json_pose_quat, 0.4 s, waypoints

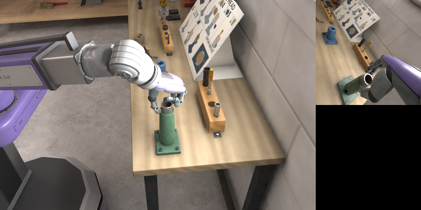R 649 -66 156, 0 0 -100, 75 66 0, 41, tips 15 19 122, 24 75 123, 6 75 123, -8 29 71, -17 31 62. Camera 721 -673 705, -12 74 -67, 99 13 -3
{"arm": {"position": [0.649, -0.066, 0.156], "rotation": [0.002, 0.413, 0.911, 0.000], "gripper": 0.041, "thumb": [0.015, 0.019, 0.122], "index": [0.024, 0.075, 0.123], "middle": [0.006, 0.075, 0.123], "ring": [-0.008, 0.029, 0.071], "little": [-0.017, 0.031, 0.062]}}

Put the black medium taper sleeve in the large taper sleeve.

{"arm": {"position": [0.648, -0.066, 0.166], "gripper": 0.040, "thumb": [0.015, 0.020, 0.122], "ring": [-0.008, 0.031, 0.078], "little": [-0.018, 0.032, 0.070]}}
